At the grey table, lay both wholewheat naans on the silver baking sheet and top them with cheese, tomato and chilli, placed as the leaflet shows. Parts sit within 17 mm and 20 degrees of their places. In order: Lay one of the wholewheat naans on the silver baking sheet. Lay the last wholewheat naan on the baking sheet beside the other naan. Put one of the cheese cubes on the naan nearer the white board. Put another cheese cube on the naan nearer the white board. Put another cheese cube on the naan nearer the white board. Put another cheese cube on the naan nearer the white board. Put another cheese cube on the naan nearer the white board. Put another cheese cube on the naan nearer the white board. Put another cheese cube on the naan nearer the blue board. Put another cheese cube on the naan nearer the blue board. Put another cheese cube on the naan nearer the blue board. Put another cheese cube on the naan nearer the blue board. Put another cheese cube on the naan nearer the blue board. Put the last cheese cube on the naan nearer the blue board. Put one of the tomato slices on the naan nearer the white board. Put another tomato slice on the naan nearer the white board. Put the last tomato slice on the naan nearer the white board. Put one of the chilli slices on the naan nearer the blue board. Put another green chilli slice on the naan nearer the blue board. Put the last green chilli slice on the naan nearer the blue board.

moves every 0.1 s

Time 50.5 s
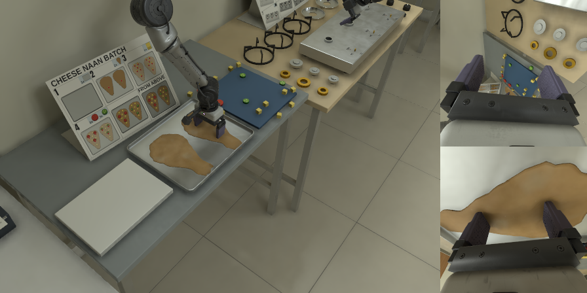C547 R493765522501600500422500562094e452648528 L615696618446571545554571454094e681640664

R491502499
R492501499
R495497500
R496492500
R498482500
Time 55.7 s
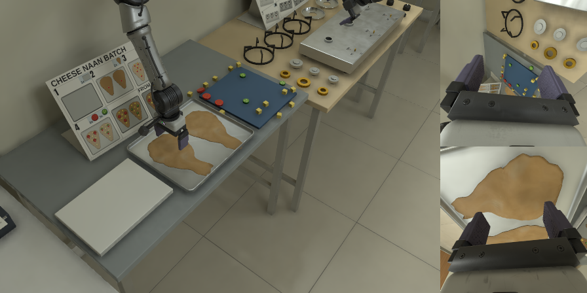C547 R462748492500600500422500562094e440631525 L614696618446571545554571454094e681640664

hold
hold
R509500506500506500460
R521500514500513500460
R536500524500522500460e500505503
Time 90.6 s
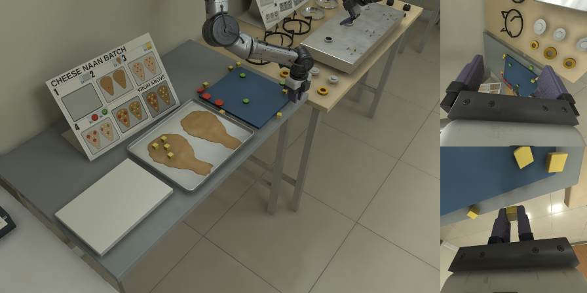C547 R575756556500600500575500566016e502676544 L615696618446571545554571454094e681640664

R500497501
R500500500
hold
R494500497
R485500491
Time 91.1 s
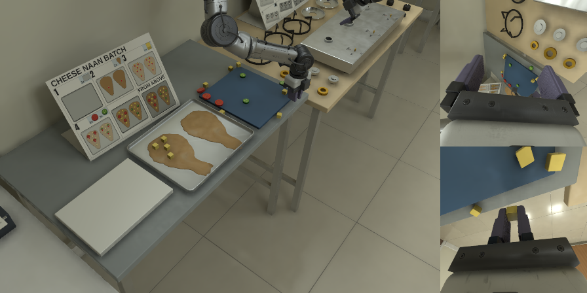C547 R575755556500600500575500566016e501675544 L615696618446571545554571454094e681640664

R470499482500499500500
R456499474500498500500
R446499468500497500500e452483480
R441499465500497500500e450479481
R440499463500497500500e450477484
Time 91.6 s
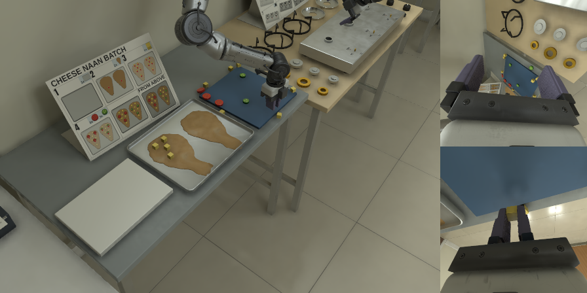C547 R553754543500600500572500569016e481669536 L615696618446571545554571454094e681640664

R439499464500497500500e451476488
R439499465500497500500e454475490
R439498464500498500500e457474492
R440498464500498500500
R440499464500497500500
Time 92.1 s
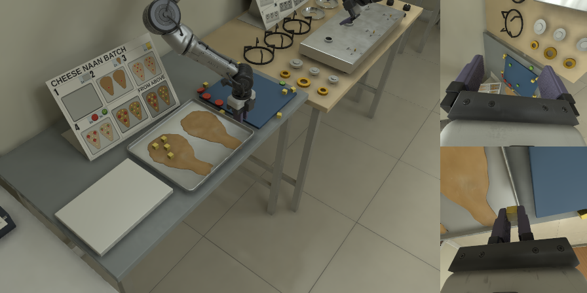C547 R521754525500600500569500572016e458656531 L615696618446571545554571454094e681640664

R440499464500497500500
R439499464500497500500
R439498464500497500500
R440498464e480478498
R442499465500498500500e485481498
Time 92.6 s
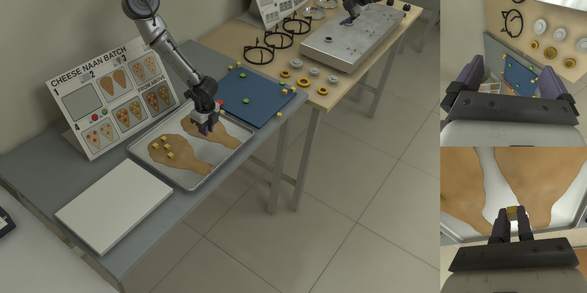C547 R490753506500600500565500576016e444644531 L615696618446571545554571454094e681640664

R444500466500497500500
R452507472500497501500
R466518480
R482525489499499500500
R493524496
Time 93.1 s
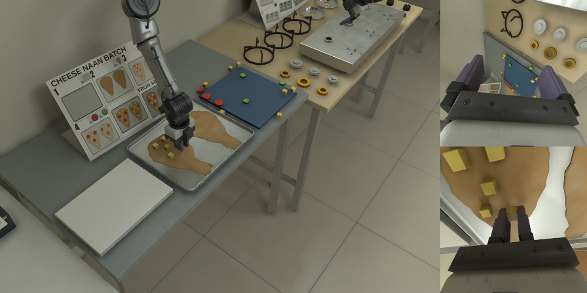C547 R469760493500600500563500578016e444645531 L615696618446571545554571454094e681640664

R498516500500500500510
R501507500500500500509
hold
hold
hold
hold
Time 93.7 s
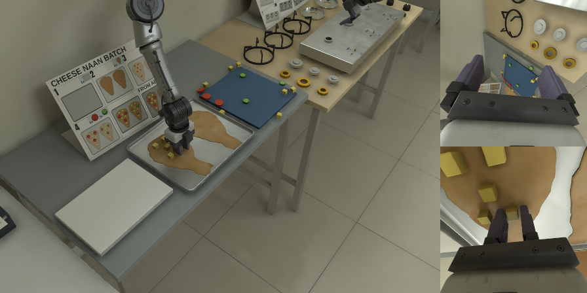C547 R469763493500600500563500578025e446648532 L615696618446571545554571454094e681640664

hold
hold
R500490500
R502480501500500500504
R510472506500499500500
R523472512500497500500
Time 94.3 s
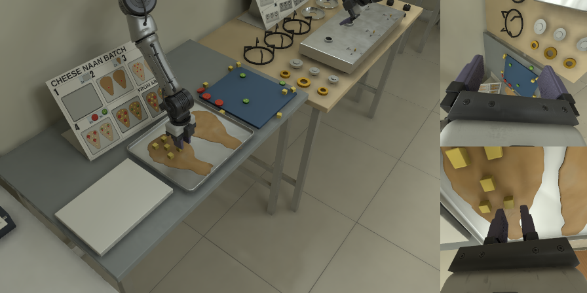C547 R470756494500600500562500578025e442643531 L615696618446571545554571454094e681640664

R540481521501495500500e497489494
R551492527501493500500
R558498530500493500500
R558499531500493500500
R557499530500493500500
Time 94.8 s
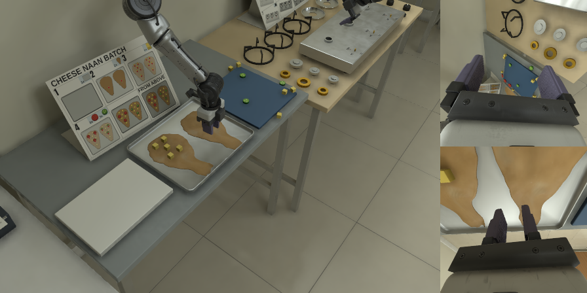C547 R495751507500600500554500584029e445644529 L615696618446571545554571454094e681640664

R558499530500492500500
R558499531500492500500e530518494
R558499531500493500500e534518494
R557499530500493500500
R557499530501493500500
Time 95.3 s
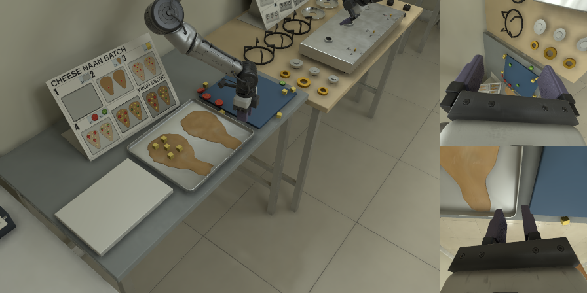C547 R527750524500600500541501591029e461653527 L615696618446571545554571454094e681640664

R557499530501493500500
R557498529500493500500
R555498529500493500500e545516502
R549499527500494500500e543513503
R538499520500495499500
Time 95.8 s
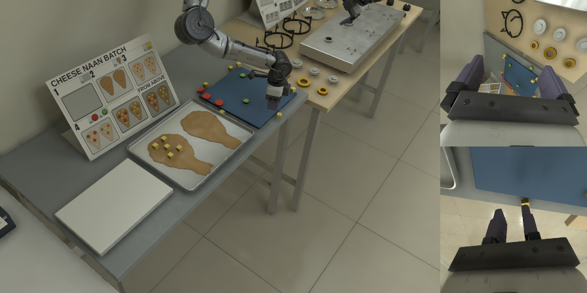C547 R555749539500600500530500595029e482662528 L615696618446571545554571454094e681640664

R526499513500496500500
R513500507500498500500
hold
hold
hold
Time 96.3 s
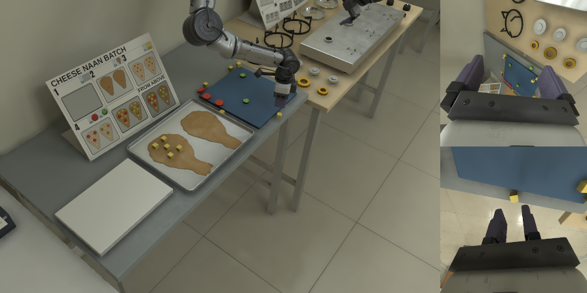C547 R560749541500600500527500596029e489664529 L615696618446571545554571454094e681640664

hold
hold
R500510501
R501520502
R502525503
R502524502
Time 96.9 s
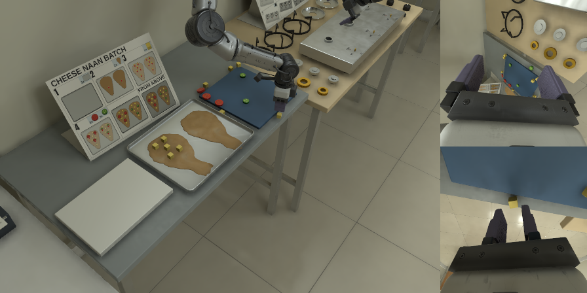C547 R560756542500600500527500596029e491667532 L615696618446571545554571454094e681640664

R501523501
R500519501
R500511500
hold
hold
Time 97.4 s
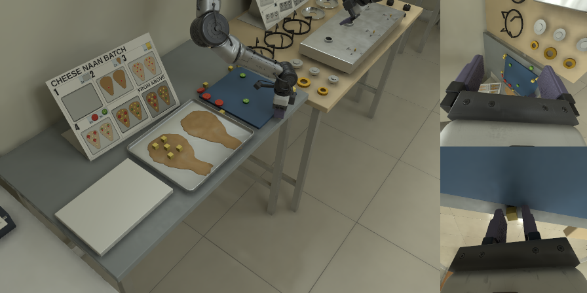C547 R560764542500600500527500596029e494670536 L615696618446571545554571454094e681640664

R500499500500500500483
hold
hold
hold
hold
hold
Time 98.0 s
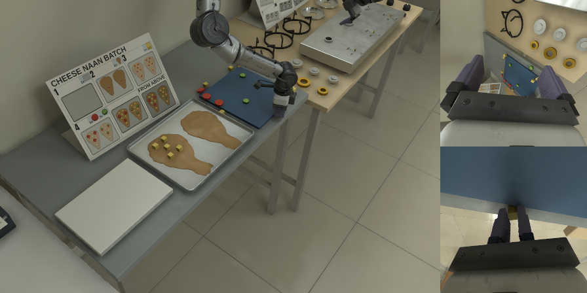C547 R560763542500600500527500596017e494670535 L615696618446571545554571454094e681640664

R500499500
R500495500
R500488500
R500477500e492490488
R500471500
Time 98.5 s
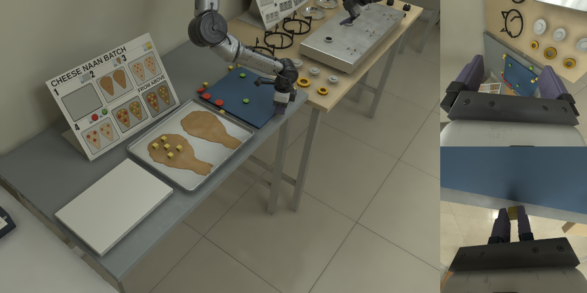C547 R560760542500600500527500596016e492668533 L615696618446571545554571454094e681640664

R500478500
hold
hold
hold
R492500493500501500500
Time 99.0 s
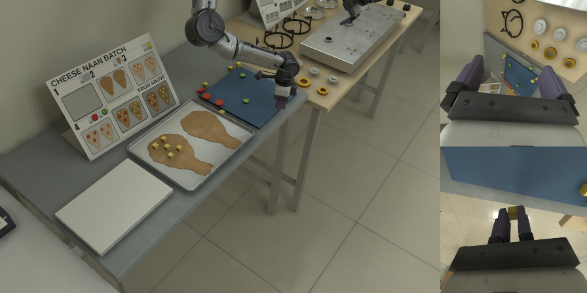C547 R560753542500600500527500596016e490666531 L615696618446571545554571454094e681640664

R482500485500503500500
R467500474500505500500
R458500467500506500500
R451500461500507500500e461482491
R449500460500507500500e462480491
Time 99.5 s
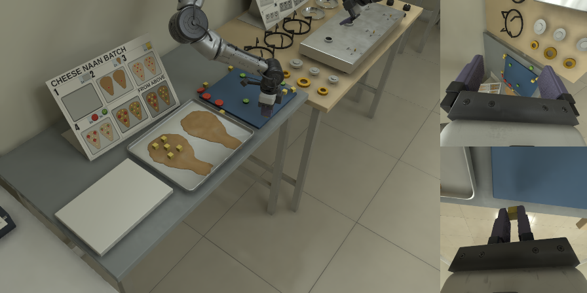C547 R544753529500600500535500594016e476661528 L615696618446571545554571454094e681640664

R448500458500507500500e464480493
R447500459500507500500e466481496
R448500459500507500500e470481498
R449499459500507500500
R449499459500507500500
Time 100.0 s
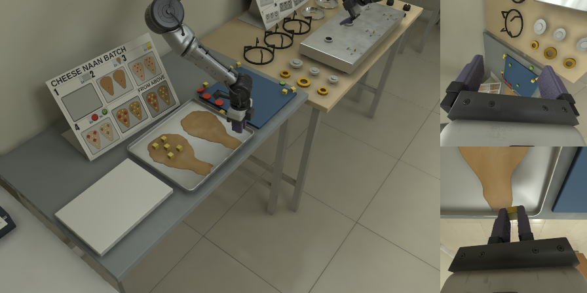C547 R520753510500600500546500589016e460651526 L615696618446571545554571454094e681640664

R448500459499508500500
R447500459499508500500
R448500459500507500500
R449500460500508500500
R454502463500508500500e499497498
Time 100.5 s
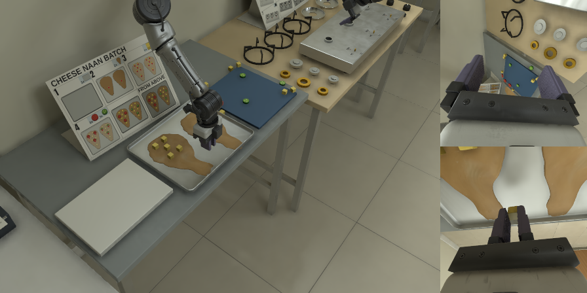C547 R493753489500600500557500582016e452646526 L615696618446571545554571454094e681640664

R463510472500506500500
R476517480
R488520491
R496517497499500501510
R500510500499500501509
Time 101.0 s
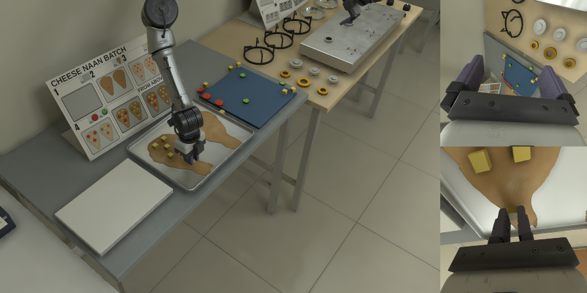C547 R479760478500600500563500578016e458651527 L615696618446571545554571454094e681640664

R501504500
hold
hold
hold
hold
hold
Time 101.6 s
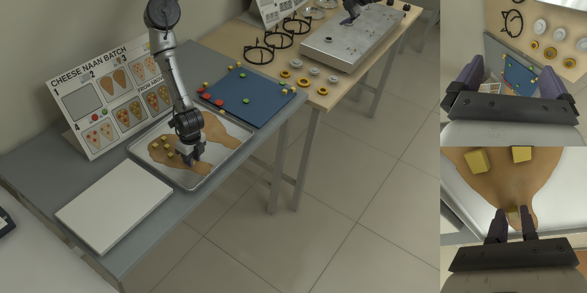C547 R479761478500600500563500578025e459652527 L615696618446571545554571454094e681640664

R500489501
R501478505500500500514
R504474521
R509480540
R514490558
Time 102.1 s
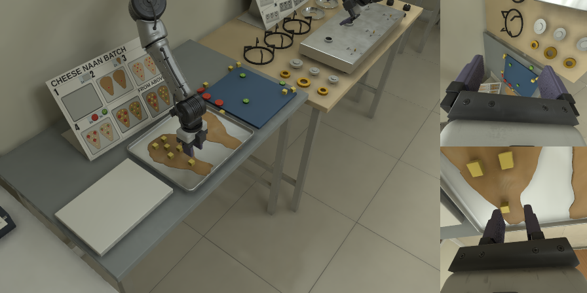C547 R481752486500600499563501578039e447644528 L615696618446571545554571454094e681640664

R516496565501501499500
R517499569e482496512
R517499570501501500500
R517500569
R516500569500501500500
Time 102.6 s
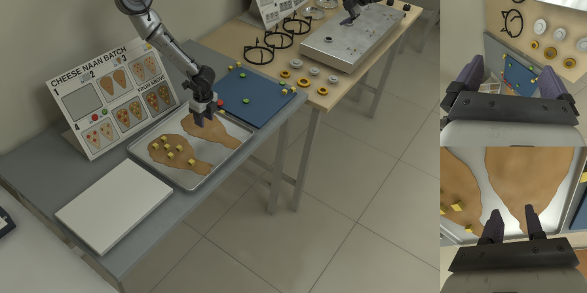C547 R488750517500600500564500577039e438642535 L615696618446571545554571454094e681640664

R516499568
R517499568501501500500
R517500568501501500500
R517500569
R517499569500501500500e505523521
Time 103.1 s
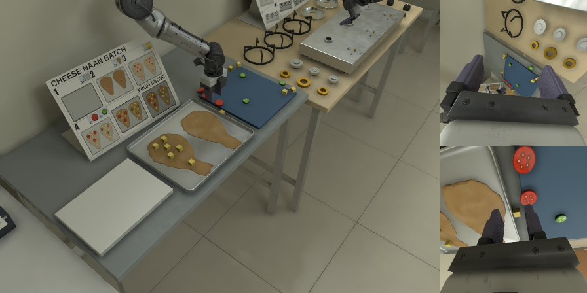C547 R497750555500600500565500576039e436651545 L615696618446571545554571454094e681640664

R517499568e507524522
R516499568500501500500e509526526
R516499569e510528530
R516499569500501500500e513529533
R517499567e515528535
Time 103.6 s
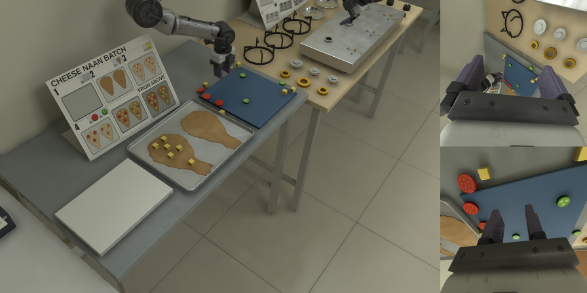C547 R506749590500600500566500575039e441665559 L615696618446571545554571454094e681640664

R516499566500501500500e516526537
R515499561e516524537
R512499548e513518530
R508500532
R503500515
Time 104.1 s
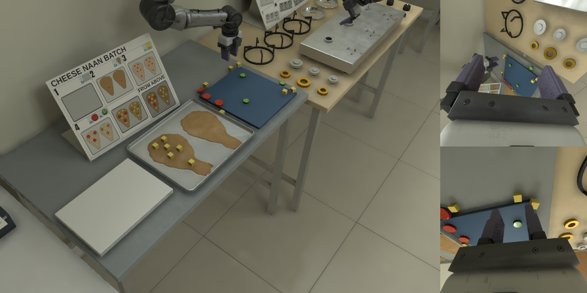C547 R513749618500600500567501574039e448675575 L615696618446571545554571454094e681640664

R501500505
R500500501501501500500
R500500500
hold
hold
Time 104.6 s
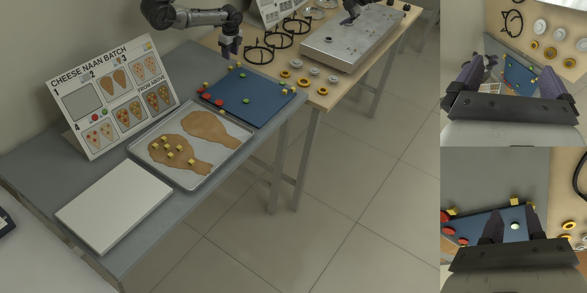C547 R513749619500600500568500574039e449676576 L615696618446571545554571454094e681640664

hold
R500507500
R500515501500501500500
R501523502500503500500
R501526502500503500500
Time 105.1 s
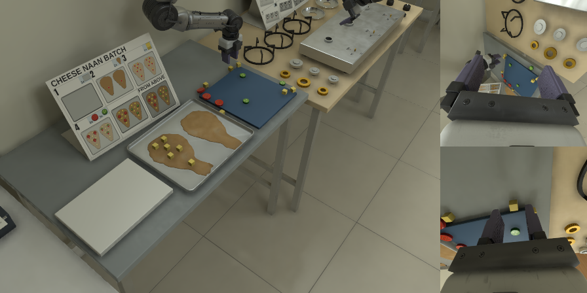C547 R513756619500600500569500572039e450677578 L615696618446571545554571454094e681640664

R500525501500502500500
R500520500500501499477e508505501
R500517500
R502520497499500500474
R504513496
